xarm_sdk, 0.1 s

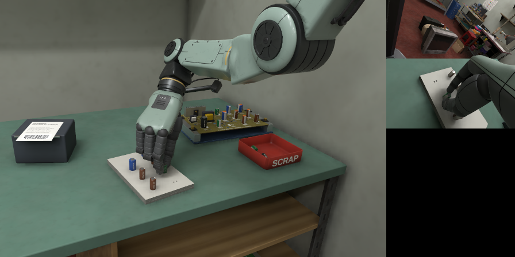R 495 165 813, -4 3 -100, -72 69 5, 5, tips 20 39 148, 21 74 150, 8 52 90, -13 48 80. Camera -141 365 1177, 85 -36 -38, -37 -93 5
arm.set_servo_cartesian([495.1, 165.4, 813.2, 177.3, -0.1, -133.5])
arm.set_gripper_position(34)
arm.move_thumb(19.8, 39.4, 148.4)
arm.move_index(21.3, 73.9, 149.8)
arm.move_middle(7.8, 52.3, 89.8)
arm.move_ring(-13.3, 48.2, 79.7)

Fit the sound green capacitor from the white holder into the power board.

arm.set_gripper_position(5)
arm.move_thumb(19.8, 42.4, 148.4)
arm.move_index(21.3, 70.9, 149.8)
arm.move_middle(7.8, 52.3, 89.9)
arm.move_ring(-13.3, 48.7, 79.2)
